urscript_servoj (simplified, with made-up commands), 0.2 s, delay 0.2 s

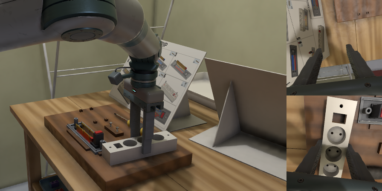R joints 113 39 -125 98 -74 68 48, 629 -266 64, 0 0 -100, -5 100 0, 53. L joints 113 21 -97 63 108 -101 -41, 720 162 294, 0 0 -100, -99 -12 0, 56. Torso joints 606. Base. Camera 276 -952 463, 44 84 -32, 89 -45 5
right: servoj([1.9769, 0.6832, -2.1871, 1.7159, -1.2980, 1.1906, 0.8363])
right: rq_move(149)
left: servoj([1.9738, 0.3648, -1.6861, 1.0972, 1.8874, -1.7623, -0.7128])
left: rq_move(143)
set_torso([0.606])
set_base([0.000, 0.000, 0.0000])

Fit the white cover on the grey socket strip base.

right: servoj([2.0591, 0.6827, -2.1658, 1.7146, -1.2284, 1.2630, 0.7759])
right: rq_move(169)
left: servoj([1.9743, 0.3656, -1.6859, 1.0989, 1.8876, -1.7622, -0.7118])
set_base([0.000, 0.000, 0.0002])
